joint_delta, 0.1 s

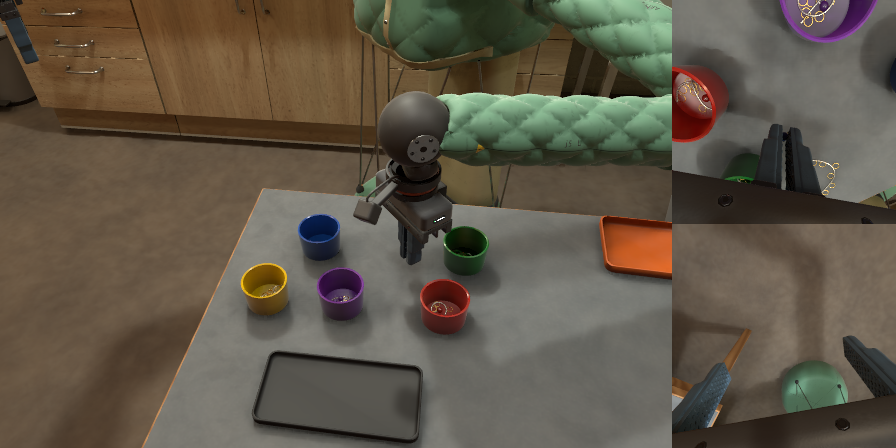R joints 101 16 -87 74 -82 98 -121, 887 50 254, 0 0 -100, 0 -100 0, 110. L joints -31 76 37 120 82 -100 22, 519 628 44, 0 0 -100, 0 -100 0, 6. Torso joints 537. Camera 861 1087 634, -33 -66 -68, -87 50 -7

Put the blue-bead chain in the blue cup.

R501500500499500501500500 L521516539500541451508494 T499
